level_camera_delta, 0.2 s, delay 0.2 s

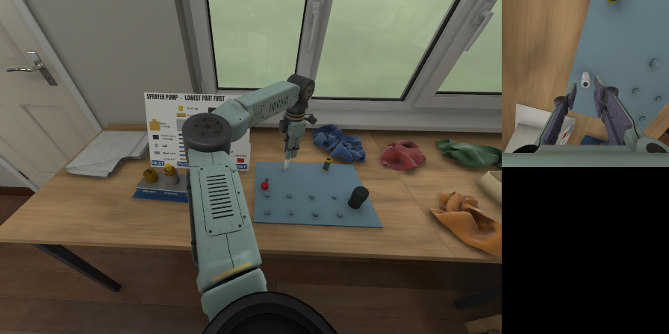R 148 487 599, 0 100 0, 27 0 -96, 30. Base. Camera 1320, 0 69 72, 100 0 0

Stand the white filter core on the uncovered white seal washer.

R500532501500500500500 B500500500
